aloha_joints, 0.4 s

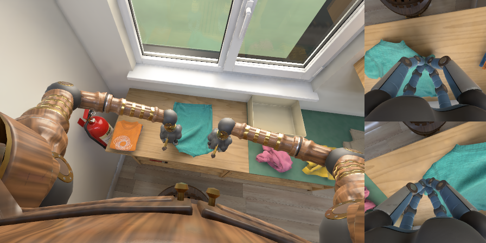R joints 55 53 -125 107 42 -75 44, 462 -140 938, 0 1 -100, 89 47 1, 0, tips 0 -7 182, 11 2 181, 0 10 179, -11 1 179. L joints 44 63 -130 106 48 -65 30, 467 131 936, 1 0 -100, -61 79 0, 4, tips 0 12 179, 11 -3 179, 1 -11 179, -14 0 179. Torso joints 669. Base. Camera 101 10 1895, 46 7 -88, 15 -99 0
[0.768, 1.097, -2.271, 1.858, 0.838, -1.137, 0.522, 0.02, 0.000, 0.012, 0.179, 0.011, -0.003, 0.179, 0.001, -0.011, 0.179, -0.014, 0.000, 0.179, 0.960, 0.925, -2.185, 1.875, 0.737, -1.301, 0.759, 0.00, 0.000, -0.007, 0.182, 0.011, 0.002, 0.181, 0.000, 0.010, 0.179, -0.011, 0.001, 0.179, 0.669, 0.000, 0.000, 0.000]

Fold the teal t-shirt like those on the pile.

[0.780, 1.160, -2.278, 1.968, 0.857, -1.172, 0.497, 0.00, 0.000, -0.016, 0.160, -0.025, 0.000, 0.150, 0.000, 0.027, 0.149, 0.024, 0.000, 0.151, 0.994, 0.960, -2.186, 1.983, 0.751, -1.361, 0.794, 0.00, 0.000, 0.005, 0.172, -0.009, 0.000, 0.168, 0.000, -0.007, 0.169, 0.006, 0.001, 0.169, 0.669, 0.000, 0.000, 0.000]
